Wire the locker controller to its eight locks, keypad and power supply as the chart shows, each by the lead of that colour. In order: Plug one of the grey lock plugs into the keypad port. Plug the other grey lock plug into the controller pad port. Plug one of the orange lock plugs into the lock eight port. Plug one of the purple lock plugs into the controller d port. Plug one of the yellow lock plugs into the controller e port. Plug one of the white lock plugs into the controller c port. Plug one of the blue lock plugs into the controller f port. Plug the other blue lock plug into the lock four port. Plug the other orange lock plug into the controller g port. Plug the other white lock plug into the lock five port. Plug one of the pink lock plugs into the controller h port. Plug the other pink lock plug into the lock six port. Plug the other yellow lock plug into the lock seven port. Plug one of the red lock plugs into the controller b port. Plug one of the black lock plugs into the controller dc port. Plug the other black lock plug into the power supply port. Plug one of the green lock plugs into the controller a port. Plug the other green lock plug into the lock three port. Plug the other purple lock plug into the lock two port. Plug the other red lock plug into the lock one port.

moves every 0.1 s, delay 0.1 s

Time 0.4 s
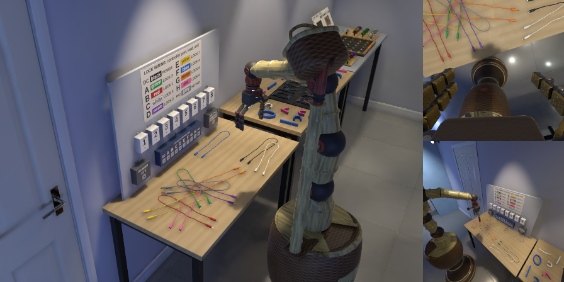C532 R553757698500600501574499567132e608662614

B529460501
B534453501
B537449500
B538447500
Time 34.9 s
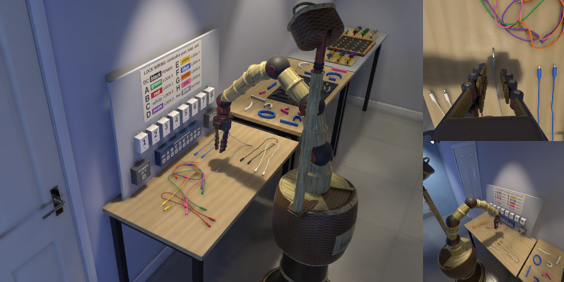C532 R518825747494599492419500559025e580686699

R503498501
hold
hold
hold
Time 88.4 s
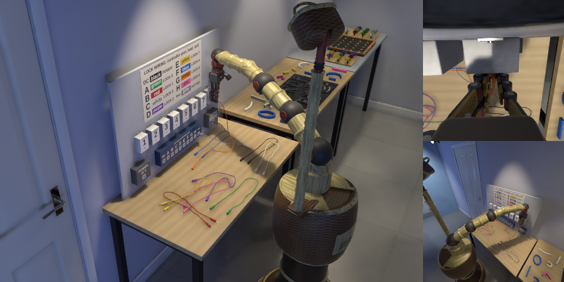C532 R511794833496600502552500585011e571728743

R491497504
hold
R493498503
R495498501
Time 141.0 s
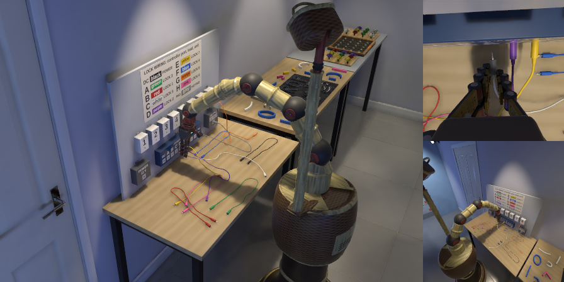C532 R469836750488599507553500585011e553707700

R492498504
R494497504501499501500
R495496504
R495494504
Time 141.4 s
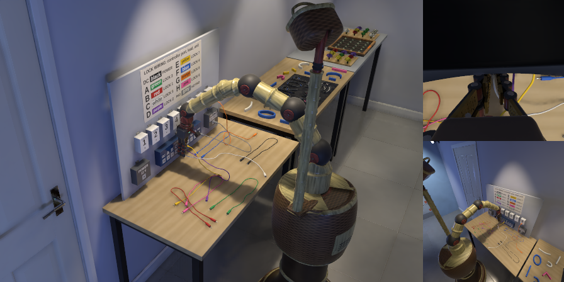C532 R466836751488599508552500585011e551709701

R493495505
R491495506
R490494507
R489494508
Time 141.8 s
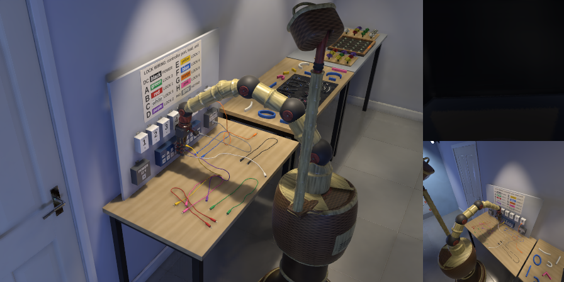C532 R465835752489599507552500585011e549712702

hold
hold
R498496502
R501497500
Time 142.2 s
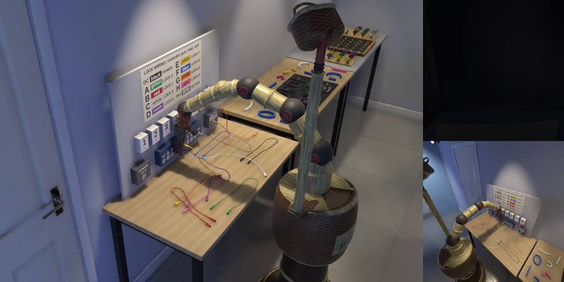C532 R463835753487599509552499585011e550712702

R502497500
hold
hold
hold
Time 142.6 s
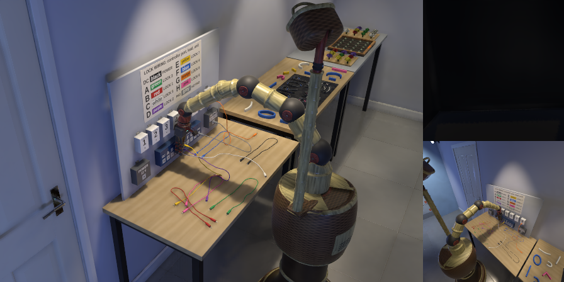C532 R463835753487599508552499585011e550711701

R502497500499500500514
hold
hold
hold
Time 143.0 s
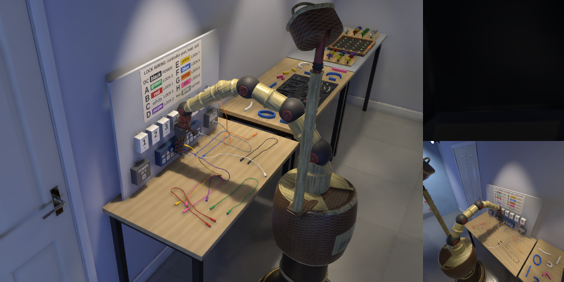C532 R463835753487599508552500586011e550711702

hold
hold
hold
hold
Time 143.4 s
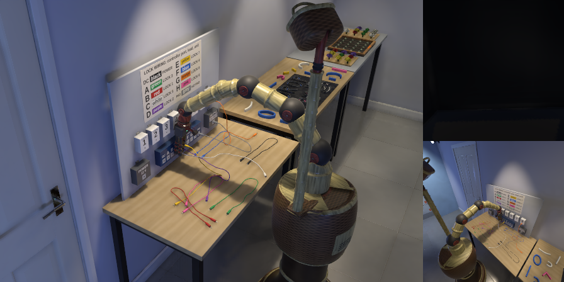C532 R463835754487599508552500585025e550711702

R503496498
R512485493
R523474488500499500500
R534472487501493500500
R540479492502485499500
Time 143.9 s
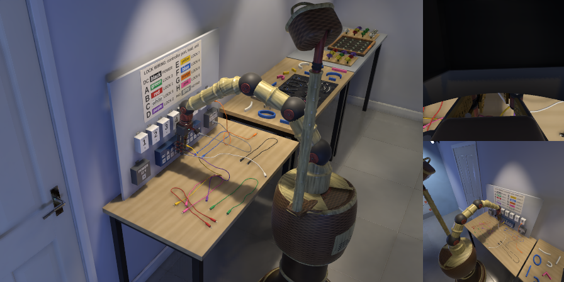C532 R469828750487599508551500586025e557701698

R532489508502476497500
R519495523503469497500
R512500531503466497500
R511499532503465498500
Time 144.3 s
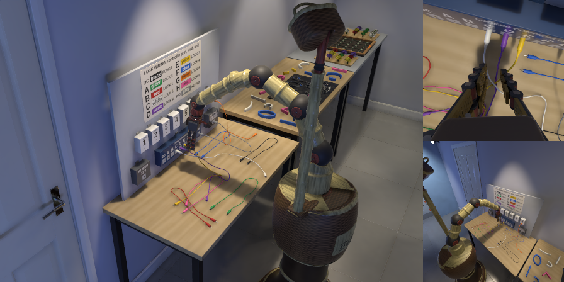C532 R480825755487599507516495599025e563698701

R512497531504465499500
R514497529505465500500
R513497529505465501500
R512497531504465501500
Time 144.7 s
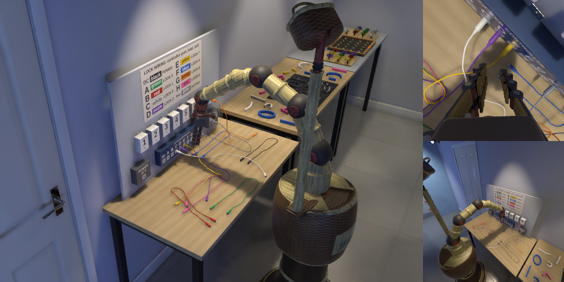C532 R485824768485599505465490593025e565700708

R509498533504466501500
R507499533504467502500
R505498528504471502500
R504497522503476502500
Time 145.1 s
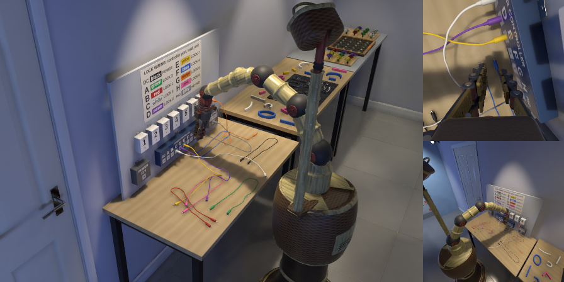C532 R488825782481598502426485566025e567705716

R503497512502486501500
hold
hold
hold
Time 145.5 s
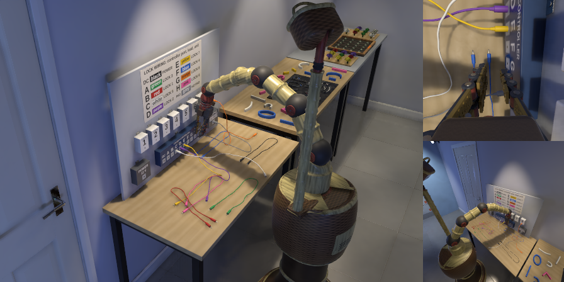C532 R488824786480598500416483552025e567706718

hold
hold
hold
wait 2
R500515500500500501495
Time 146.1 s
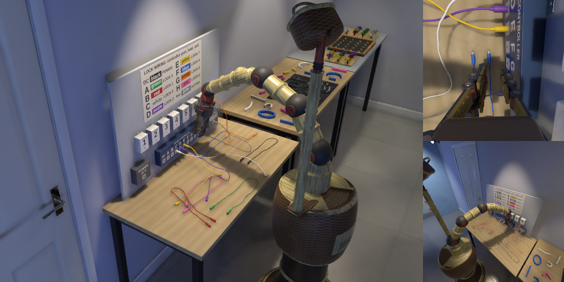C532 R488824786480598500416483552025e567706718

R499533501
R499547502
R497547504
R499547502
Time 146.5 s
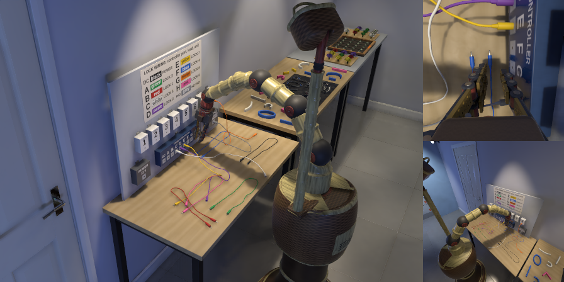C532 R487839787480598500416483552022e563717723

R500542500
R501528499
R502515500
R502507500
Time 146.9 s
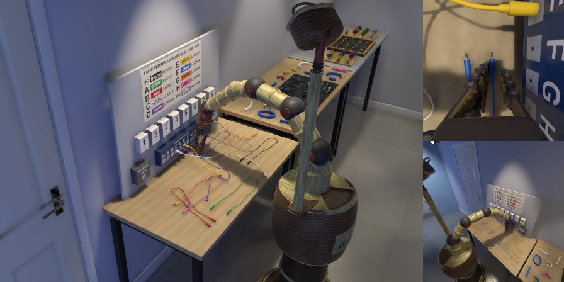C532 R487855787480598500416483552020e560725725

R502506500
Re494507507
hold
hold
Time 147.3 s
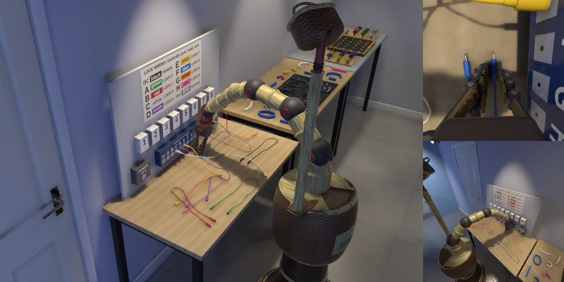C532 R487857787479598500416482552020e560725726

hold
R501500500500500500480
hold
hold
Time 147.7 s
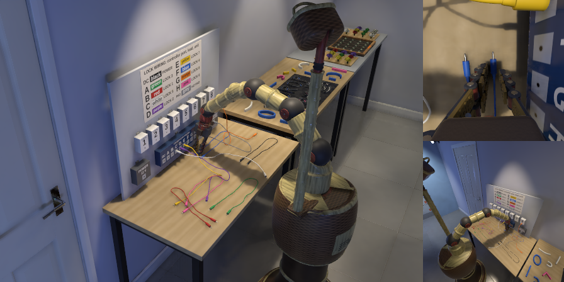C532 R487857787480598500416483552020e560726726

hold
hold
hold
hold
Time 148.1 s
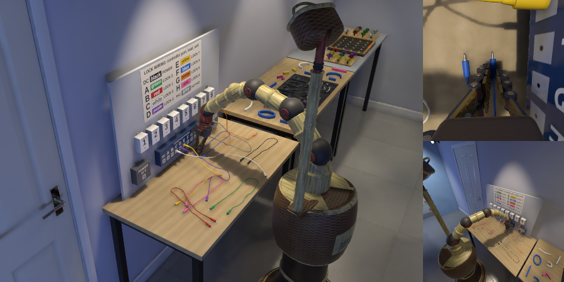C532 R487857787480598500416483552011e560726726

hold
hold
hold
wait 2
R512480498499503501500
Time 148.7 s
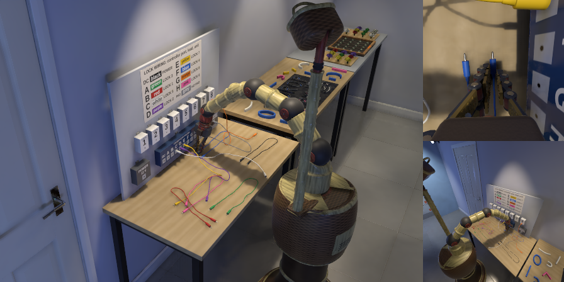C532 R487857787480598500416483552010e560725726

R521461496499507501500
R520442496500511500500
R513440494498515498500
R505448492497523497500
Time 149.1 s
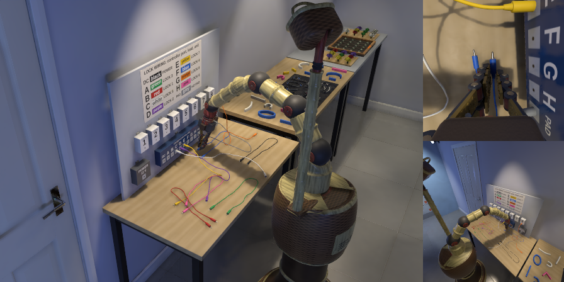C532 R493841786479598503423482562010e567709720

R502464488496530497500
R501480486496535498500
R501489485495536499500
R502494484495536500500
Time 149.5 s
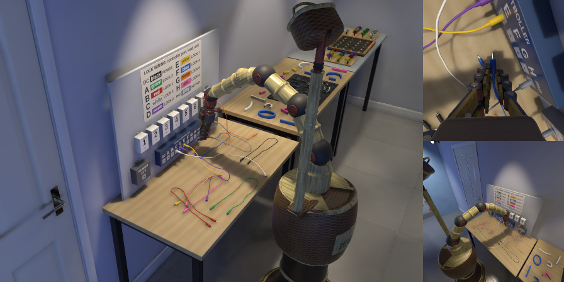C532 R494828781484598506457488590010e568702714

R502495484495535500500
R502494484496535500500
R503495483496536501500
R503497483496536502500
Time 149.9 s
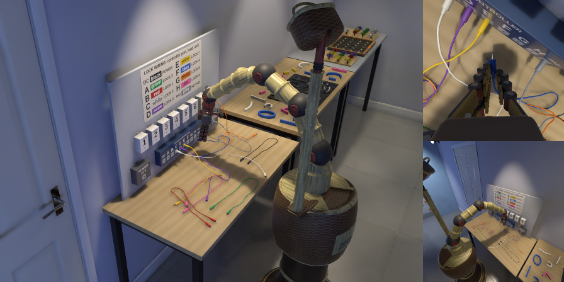C532 R494827774487599507507494600010e568698709

R501501485496534502500
R492512494496526501500
R483523504497517501500
R479521510499509501500
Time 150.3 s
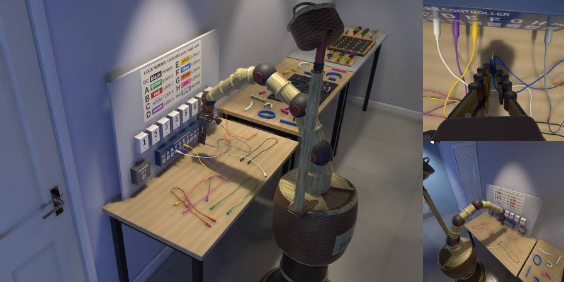C532 R492830770488599508548499588010e564702709

R482510511
R490499507
hold
hold
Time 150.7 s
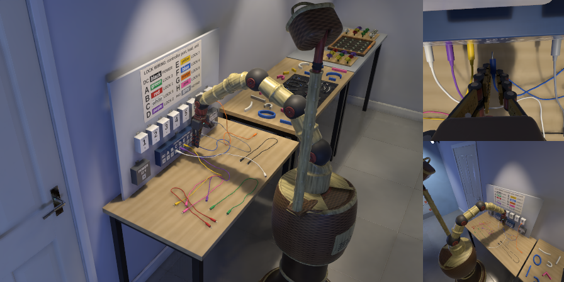C532 R485835773488599508553500585010e561706711

hold
hold
R496500503
R492500505499501500500
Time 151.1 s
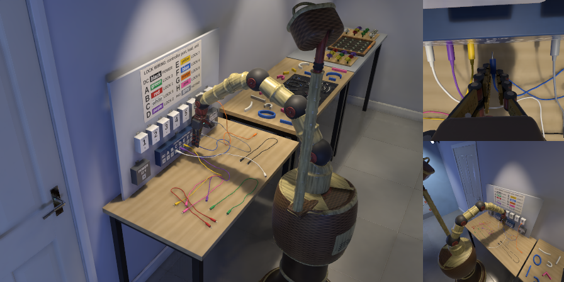C532 R485835773488599508553500585010e561707712

R492499505
R494498505
R495496504
R495495504501500501500
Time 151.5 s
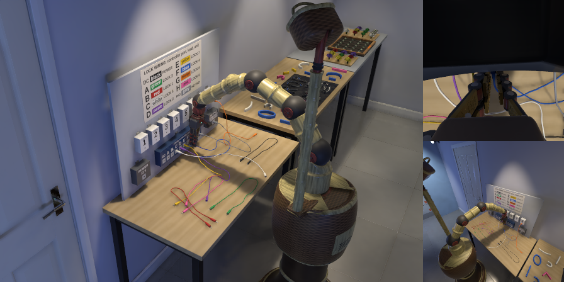C532 R482835775488599507553500585010e559710713

R493495505
R491495506
R491495507
R490495508
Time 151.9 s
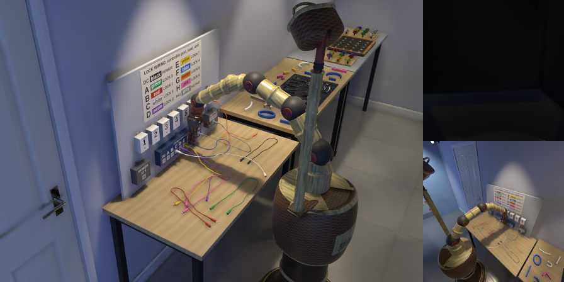C532 R480835776489599507553500585010e557712714

R490495507
R494496505
R498498502
R501499500
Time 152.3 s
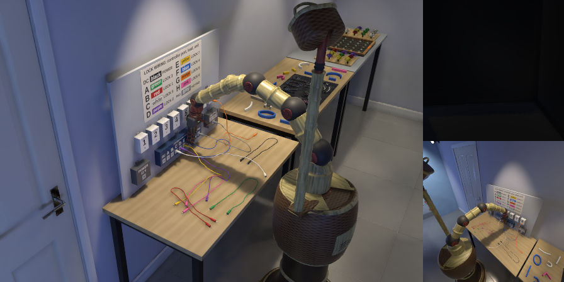C532 R478834778487599508553501585010e557712714

hold
R502499500
R502499500
hold
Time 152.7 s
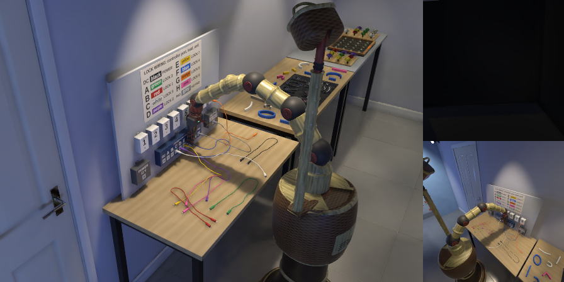C532 R478834777487599508553500585009e557712714

hold
hold
hold
hold
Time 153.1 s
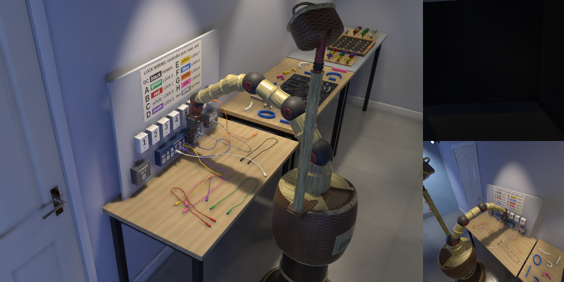C532 R478834778487599508553500585000e557712714

hold
R502501499500501500519
hold
hold
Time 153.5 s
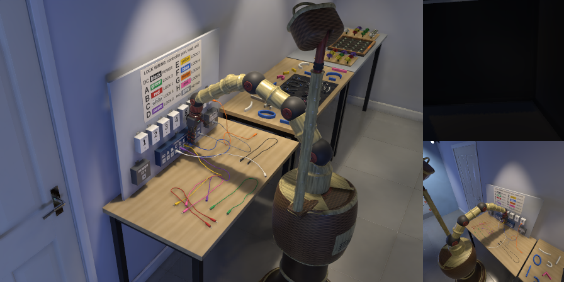C532 R478834778487599508554500584000e557712714

hold
hold
hold
hold
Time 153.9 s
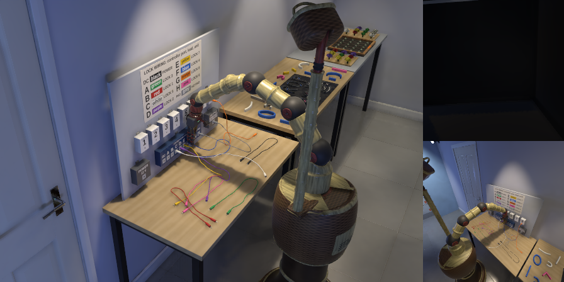C532 R478834778487599508554500584023e557712714

hold
R503499499
R512488494
R524475486500499499500
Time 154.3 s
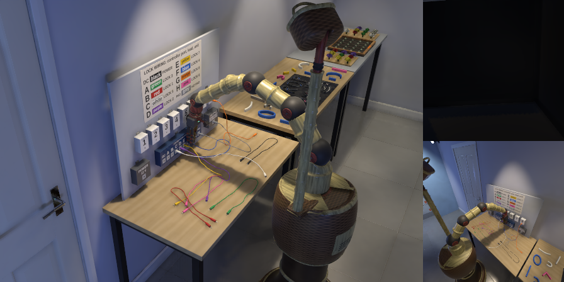C532 R478834777487599508554500584023e558710713

R534471483500492499500
R538477484499482499500
R529488494498472498500
R516495505498465496500
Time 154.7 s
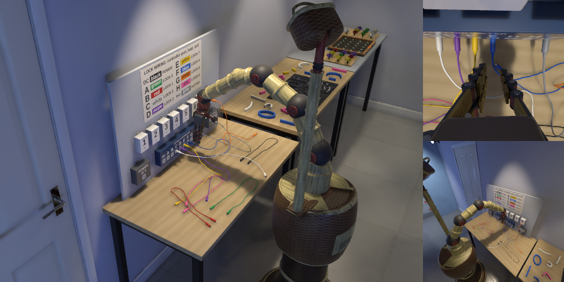C532 R492824771487599506539500592025e568698709

R507499512499462496500
R505499512500462496500
R506497509500466497500
R506496507500472498500
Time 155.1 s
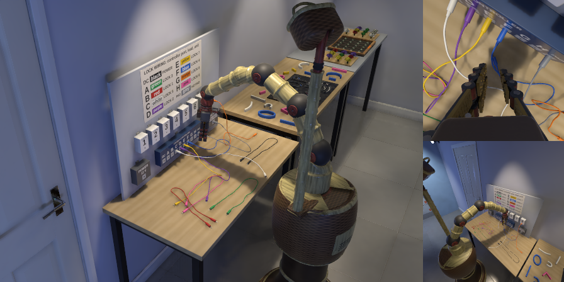C532 R494824775492600499486500599025e567702713

R505497504501482499500
R503499502
R501499500500499500500
hold
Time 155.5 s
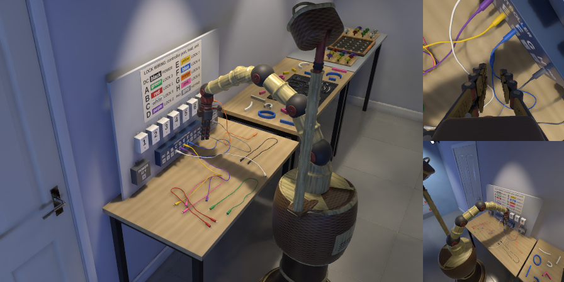C532 R496824777494600498465500594025e567703714

hold
R508503487500501500495
R513510475
R512523475
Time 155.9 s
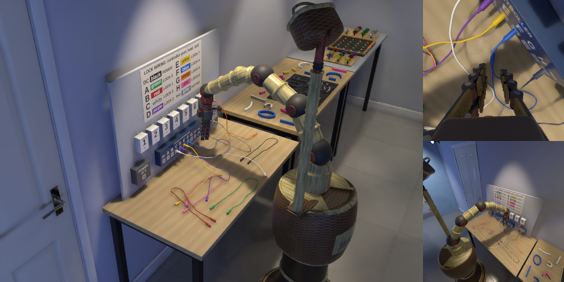C532 R497826774494600497466501594025e568701712

R507533485
R504543494500500500500
R501544501
R499539507
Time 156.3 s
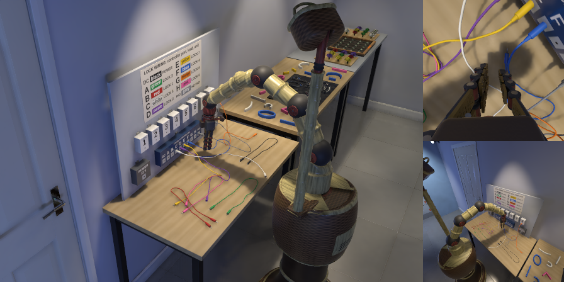C532 R499841768494600498466500594020e564707714

R497530514
R495516519
R495504520
R497497513
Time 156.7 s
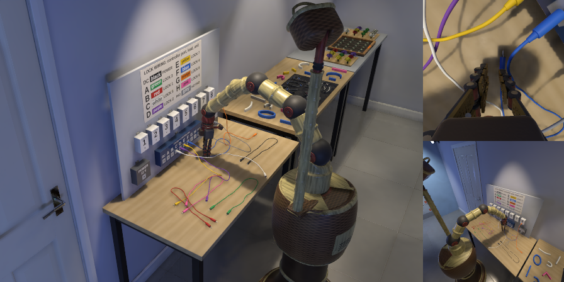C532 R497852774494600497466500594020e561716720

R500498504
hold
hold
hold
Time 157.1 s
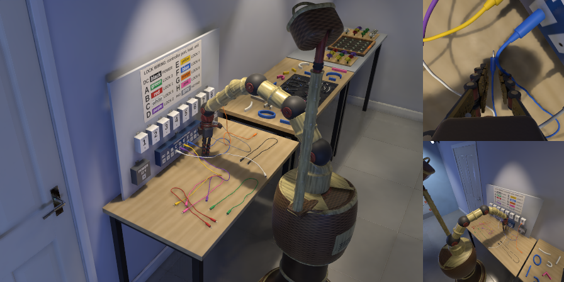C532 R497852777494600498466500594020e561717720

R501507500
R501515500
R501516500
R501508500
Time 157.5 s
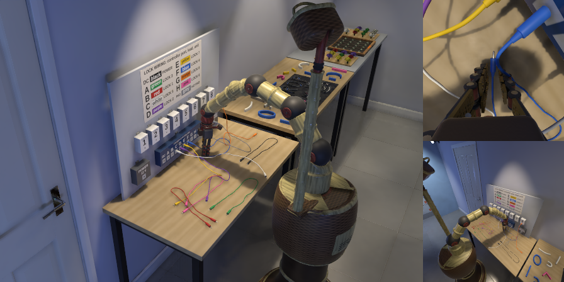C532 R497856777494600498466500594020e559720721

hold
hold
R502500499500500500480
hold
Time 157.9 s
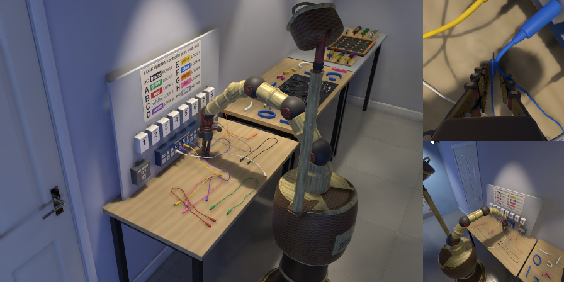C532 R496858777494600498466500594020e559721721

hold
hold
hold
hold
hold
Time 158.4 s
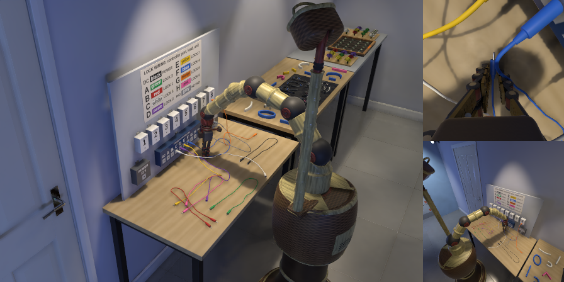C532 R497858777494600498466500594012e559721722

hold
hold
hold
hold
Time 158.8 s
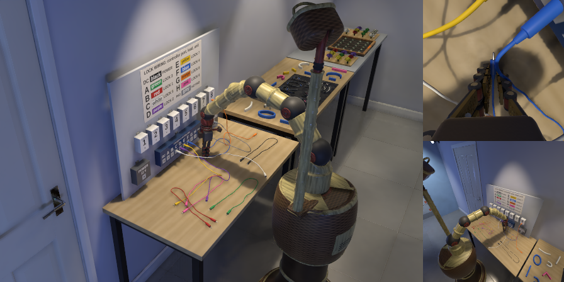C532 R497858777494600498466500594010e559721722

hold
R506482501500503501500
R510463501500506501500
R513445497500507500500
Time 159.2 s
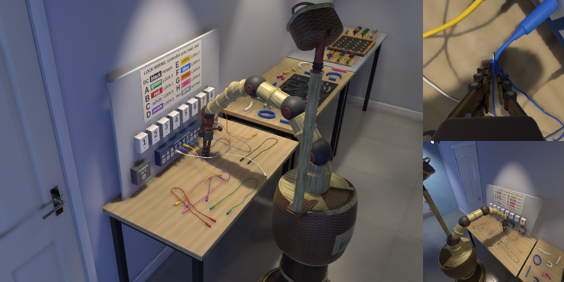C532 R498851777493600498470499595010e562715720

R515440491500506499500
R515438489500506499500
R514439488499506499500
R514440488499506499500
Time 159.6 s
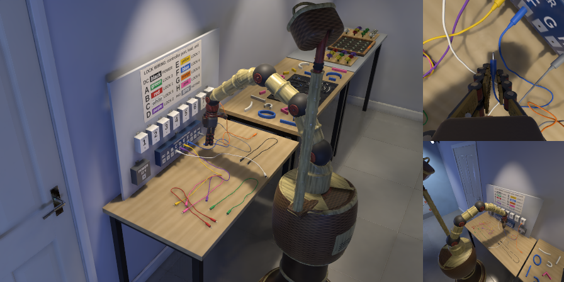C532 R504827773493600500479499598010e571698711

R514440487499506499500
R514442480499507500500
R512447471499509500500
R509459458499510499500
